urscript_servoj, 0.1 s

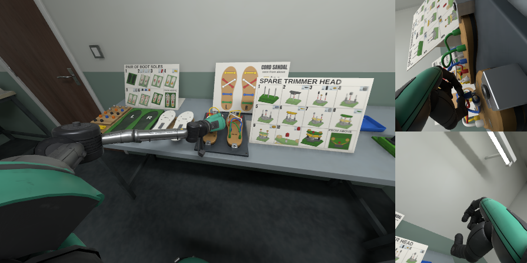R joints 116 58 -47 112 56 -85 43, 482 -234 592, 75 0 -66, 66 0 75, 15, tips 17 26 106, 17 68 108, 6 44 74, -10 40 66, -21 39 59. L joints 68 57 -83 100 -10 -30 22, 659 232 63, 81 39 -43, -48 87 -12, 0, tips 17 -37 107, 20 -52 109, 7 -45 63, -10 -44 55, -22 -42 51. Torso joints 249. Base. Head 28 33. Camera 131 41 463, 67 39 -63, 46 -89 -6
servoj([2.0264, 1.0044, -0.8238, 1.9617, 0.9703, -1.4841, 0.7560]) # right
rq_move(215) # right
set_thumb([0.017, 0.026, 0.106]) # right
set_index([0.017, 0.068, 0.108]) # right
set_middle([0.006, 0.044, 0.074]) # right
set_ring([-0.010, 0.040, 0.066]) # right
set_little([-0.021, 0.039, 0.059]) # right
servoj([1.1955, 0.9951, -1.4438, 1.7401, -0.1806, -0.5294, 0.3835]) # left
rq_move(255) # left
set_thumb([0.017, -0.037, 0.107]) # left
set_index([0.020, -0.052, 0.109]) # left
set_middle([0.007, -0.045, 0.063]) # left
set_ring([-0.010, -0.044, 0.055]) # left
set_little([-0.022, -0.042, 0.051]) # left
set_torso([0.249])
set_base([0.000, 0.000, 0.0000])
set_head([0.4812, 0.5786])

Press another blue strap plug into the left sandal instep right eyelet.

set_index([0.018, 0.068, 0.107]) # right
set_little([-0.021, 0.040, 0.059]) # right
servoj([1.1765, 0.9959, -1.4346, 1.7423, -0.2117, -0.5310, 0.3984]) # left
set_thumb([0.019, -0.048, 0.102]) # left
set_index([0.021, -0.043, 0.103]) # left
set_little([-0.022, -0.041, 0.051]) # left
set_base([0.000, 0.000, 0.0003])
